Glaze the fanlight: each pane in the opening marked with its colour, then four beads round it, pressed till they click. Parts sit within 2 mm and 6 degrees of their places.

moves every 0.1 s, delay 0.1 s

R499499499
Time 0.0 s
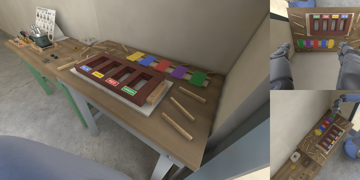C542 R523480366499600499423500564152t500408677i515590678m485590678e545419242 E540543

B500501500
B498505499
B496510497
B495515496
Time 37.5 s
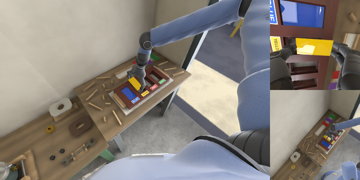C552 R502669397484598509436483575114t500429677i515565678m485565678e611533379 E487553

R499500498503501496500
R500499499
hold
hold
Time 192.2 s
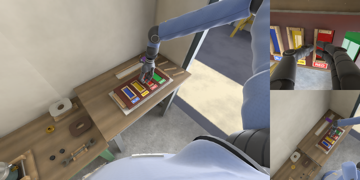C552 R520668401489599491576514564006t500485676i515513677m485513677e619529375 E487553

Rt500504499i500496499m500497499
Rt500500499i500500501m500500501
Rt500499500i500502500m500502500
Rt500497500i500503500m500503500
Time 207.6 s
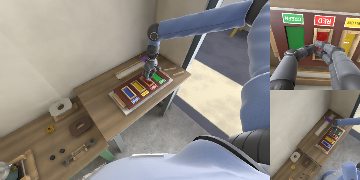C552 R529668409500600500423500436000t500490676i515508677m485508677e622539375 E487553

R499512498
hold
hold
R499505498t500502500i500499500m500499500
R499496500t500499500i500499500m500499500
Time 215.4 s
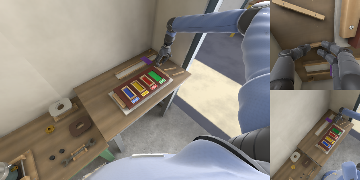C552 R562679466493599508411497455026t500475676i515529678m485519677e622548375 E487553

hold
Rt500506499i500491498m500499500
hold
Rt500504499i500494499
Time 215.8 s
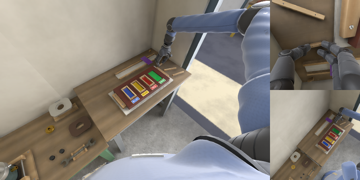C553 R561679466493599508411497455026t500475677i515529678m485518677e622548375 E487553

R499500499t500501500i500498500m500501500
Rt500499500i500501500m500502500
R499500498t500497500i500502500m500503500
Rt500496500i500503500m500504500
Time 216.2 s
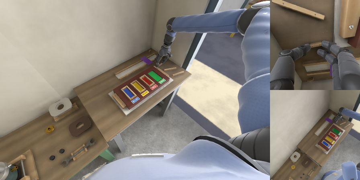C552 R561679466493599508411497455028t500475677i515530678m485519677e622548375 E487553

Rt500495500i500504500m500505500
Rt500495500i500505500
Rt500495500i500505500
Rt500495500i500504500
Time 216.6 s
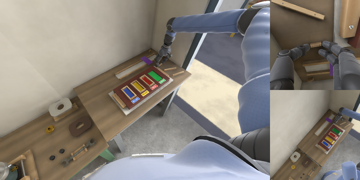C552 R561679466493599508411497455035t500471676i515533678m485524677e622548375 E487553

Ri500503500
Ri500503500
R500499499
R500497499t500498501i500497500m500506501
R500492499t500499501
R499486499500505499500t500500501
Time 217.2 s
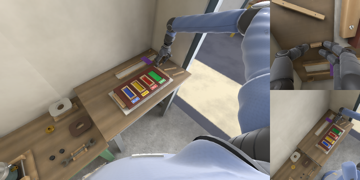C552 R562679466493599508411497455041t500468676i515536678m485525677e622548375 E487553

R498483498500520497500i500501500
R498483498499536495500t500504499i500499500m500498500
R498486499497545495500t500501499i500497500m500501500
R498488500496549495500
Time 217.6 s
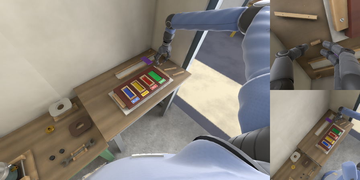C552 R561673466499600508402500483041t500468677i515534678m485530678e621547375 E487553

R498490500494550495500t500499500e464505517
R499490499493550496500e463504516
R498488499494542497500
R499489497496531498500
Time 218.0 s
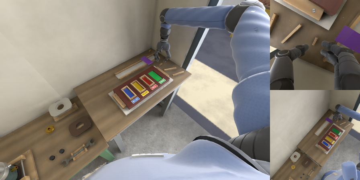C553 R561669466508600497416508553040t500468676i515530678m485530678e610549380 E487553

R500492498498516499500
R499496499499505499500
Re485480505
Re487480505
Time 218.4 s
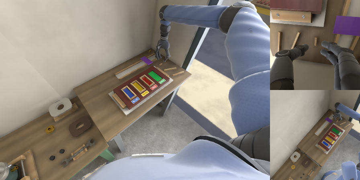C553 R561666466508599491435512575040t500468676i515530678m485531678e606550382 E487553

R500499498
hold
hold
hold
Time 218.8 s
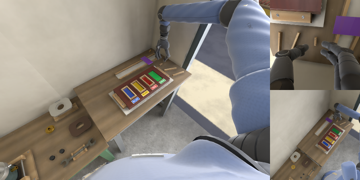C553 R562666466509599491435513575040t500468676i515530678m485531678e604544383 E487553

hold
R499504497t500507500i500493500m500492500e496501502
R499511495t500501500i500499500m500499500e495500503
R499517495t500504499i500497499m500496499e492507503
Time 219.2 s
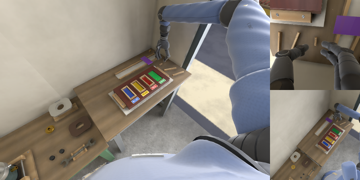C553 R561667465508599491435512575038t500469676i515529678m485529678e604543382 E487553

R499520496t500504500i500496500m500495500e494514504
R500520497t500504500i500496500m500495500e494516503
R500514499t500503501i500497501e494512503
R500509498t500503500i500496500m500497500
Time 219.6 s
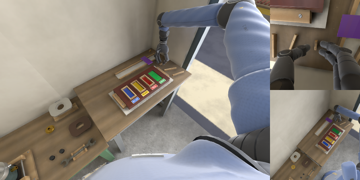C552 R562675464508599491435513575027t500475676i515525677m485524678e602545383 E487553

R500503498t500501500i500499500m500499500
Rt500504499i500497499m500496499
R500501498t500506498i500496499m500495499
hold
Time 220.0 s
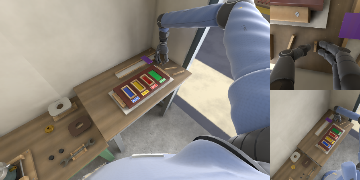C553 R562677464508599491435512575022t500477676i515522677m485521678e602546383 E487553

R500500498500500500500t500504499m500496500
R500500498t500503500i500498500m500497500
Rt500499502i500500501m500499501
R500499498500500500500t500500502i500499502m500498501
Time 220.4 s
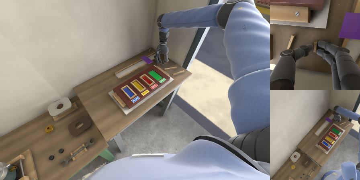C553 R562677464508599491435512575012t500483675i515518676m485516677e602546383 E487553

Rt500501501i500499501m500498501
Rt500504501i500497501m500497501
Rt500504500i500496500m500496500
Rt500504500m500496500
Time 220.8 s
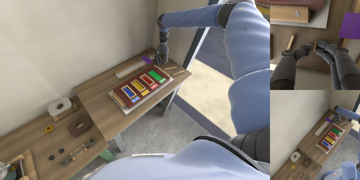C553 R562677464508599491435512575009t500484676i515517677m485514678e603546383 E487553

Rt500502499i500499500m500499500
Rt500505498i500498499m500497499
Rt500509496i500495498m500494497
Rt500510496i500494498m500493497
R499499498i500493498m500493497
R499493499
R499484499
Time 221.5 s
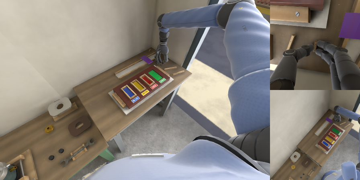C553 R562677464508599491435512575005t500486676i515515678m485512678e603546383 E487553

R498470499
R497461495
R494463483
R493471469e517476491
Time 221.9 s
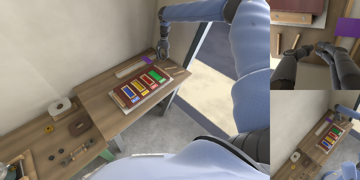C553 R561663461508599492435512575005t500486676i515515678m485512678e608538381 E487553

R491482453e522474488
R488489440499501500500e529485485
R487496433e534497483
R487498433499501501500e531501484
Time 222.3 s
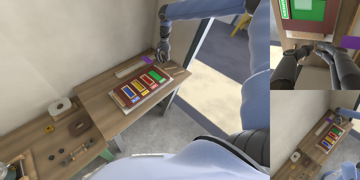C552 R557657442508599492435511575005t500486676i515515678m485512678e617530376 E487553

R488500436e526501486
R489500441499501500500e520504489
R490502452e515506492
R492505464e510506495
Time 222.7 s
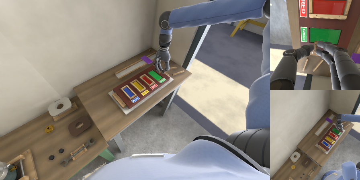C552 R552658414508599493436511576005t500486676i515515678m485512678e631530369 E487553

R496508480e503506499
R498509492
R499506497
hold
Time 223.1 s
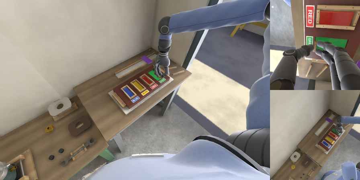C552 R551661409508599492436511576005t500486676i515515678m485512678e631531369 E487553

hold
hold
hold
hold
R498498500
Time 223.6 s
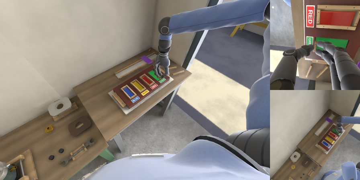C552 R551662409508599491436512576005t500486676i515515678m485512678e631532369 E487553

hold
hold
hold
R499500500499496502500
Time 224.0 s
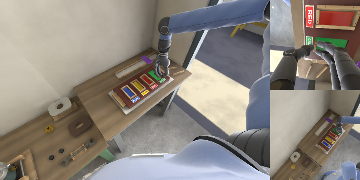C552 R551662409508599491436512576005t500486676i515515678m485512678e631532369 E487553

R499502501498493503500
R499504500498494502500
R499504500
R499504500500499500500
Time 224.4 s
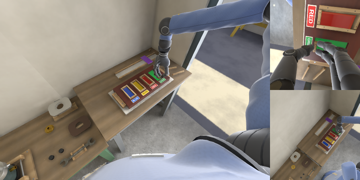C552 R551664410505599489430512571005t500486676i515515678m485512678e631533369 E487553

R499504499
R499503498
R499502498
R499501499
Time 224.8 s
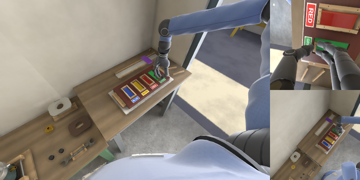C552 R551665410506599489430512570005t500486676i515515678m485512678e631534369 E487553

hold
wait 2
R500499498
R501499497
hold
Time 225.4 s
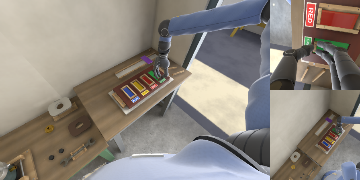C552 R551666410506599489430512570005t500486676i515515678m485512678e631534369 E487553

hold
hold
Rt500504499i500496499m500496499
Rt500501500i500499500m500499500
Rt500498500i500502500m500502500
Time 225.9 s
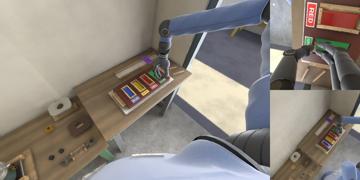C552 R551666409506599489430512570006t500486676i515515678m485513678e631534369 E487553

Rt500497500i500503500m500503500
hold
hold
Rt500498500i500499500
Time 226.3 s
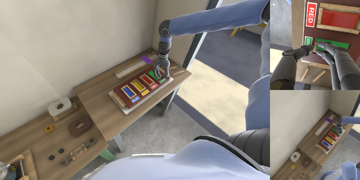C552 R551666409506599489430512570011t500484676i515518678m485516678e631535369 E487553

hold
R499497499502501501500t500498500
R499495499505504502500
R499494498507506503500m500501500
R499494498507506504500
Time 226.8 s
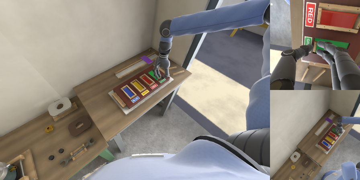C552 R551665410503600494433507573012t500482676i515517678m485516678e636535366 E487553

R499496499506504503500m500502500e513501491
Ri500501500
Rm500501500
hold
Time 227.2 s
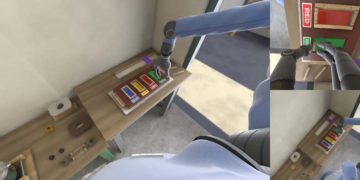C552 R551665410500600500436500577013t500482676i515517678m485517678e639535364 E487553

hold
Rt500504500i500495500m500495500
hold
Rt500504500i500495500m500494500
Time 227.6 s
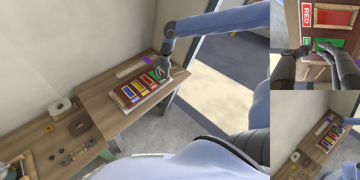C552 R551665410500600500436500577013t500482676i515517678m485517678e639535364 E487553

Rt500504500i500495500m500494500
Rt500504500i500495500m500494500
Rt500504500i500495500m500495500
Rt500503499i500498499m500497499
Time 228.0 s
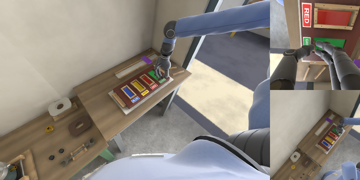C552 R551665410500600500436500577001t500487676i515511678m485510678e639535364 E487553

R499500498t500504498i500498498m500497498
R499504498t500506498i500496499m500495498
R499507498
R499509499t500504499
